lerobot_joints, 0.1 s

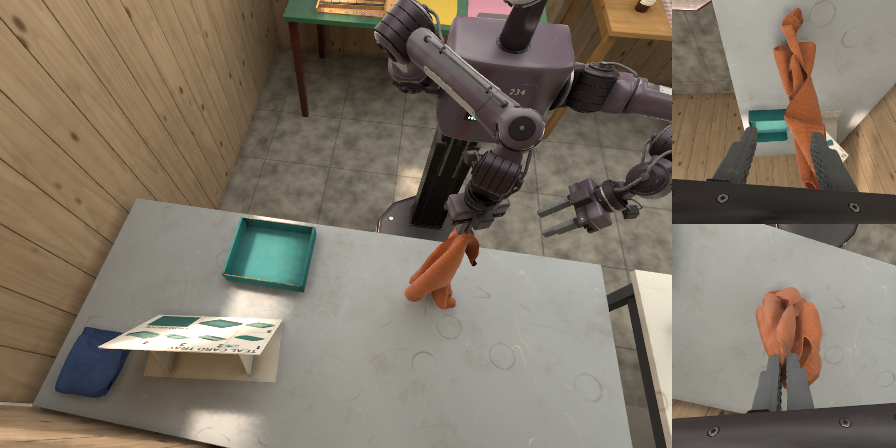R joints 144 10 -127 86 -71 54 137, 500 -67 493, -1 0 -100, -36 93 0, 5. L joints 110 72 -88 125 -64 30 65, 425 138 446, 13 -61 -78, 99 2 15, 50. Torso joints 833. Base. Camera 924 -258 1231, -46 -11 -88, -18 98 -3
{"right_j1.pos": 143.6, "right_j2.pos": 10.2, "right_j3.pos": -126.8, "right_j4.pos": 86.2, "right_j5.pos": -71.1, "right_j6.pos": 53.8, "right_j7.pos": 136.6, "right_grip.pos": 4, "left_j1.pos": 110.1, "left_j2.pos": 72.0, "left_j3.pos": -88.0, "left_j4.pos": 124.7, "left_j5.pos": -64.3, "left_j6.pos": 29.9, "left_j7.pos": 65.1, "left_grip.pos": 45, "t1.pos": 833.1, "forward.pos": 0.0, "left.pos": 0.0, "turn_left.pos": 0.0}

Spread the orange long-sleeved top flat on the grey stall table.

{"right_j1.pos": 143.6, "right_j2.pos": 10.2, "right_j3.pos": -126.8, "right_j4.pos": 86.2, "right_j5.pos": -71.2, "right_j6.pos": 53.9, "right_j7.pos": 136.8, "right_grip.pos": 0, "left_j1.pos": 110.1, "left_j2.pos": 72.0, "left_j3.pos": -88.0, "left_j4.pos": 124.7, "left_j5.pos": -64.3, "left_j6.pos": 29.9, "left_j7.pos": 65.1, "left_grip.pos": 45, "t1.pos": 833.1, "forward.pos": 0.0, "left.pos": -0.2, "turn_left.pos": 0.0}
